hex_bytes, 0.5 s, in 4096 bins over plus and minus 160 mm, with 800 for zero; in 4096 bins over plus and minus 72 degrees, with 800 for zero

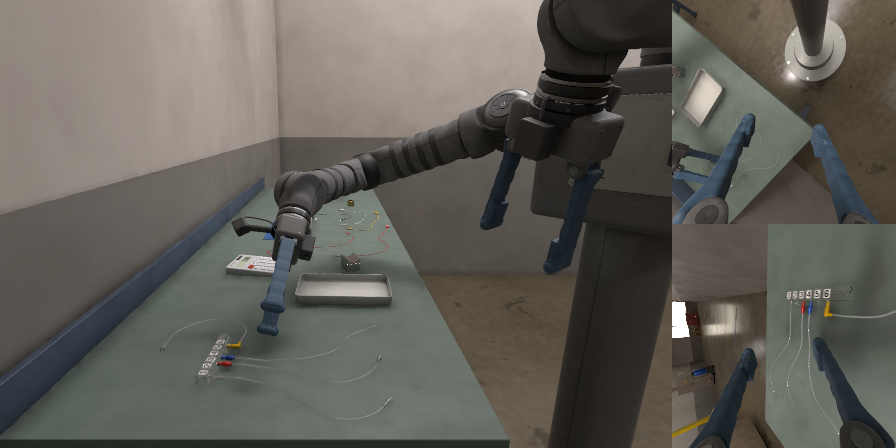R -100 291 550, -12 63 -77, -21 74 64, 84. L 232 137 461, 0 95 32, 46 28 -84, 83. Camera 1215, 0 25 97, 100 0 0

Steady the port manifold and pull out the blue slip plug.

94A80C7CD7BD8A76CDF0658E6A0937B488D25C3E9F
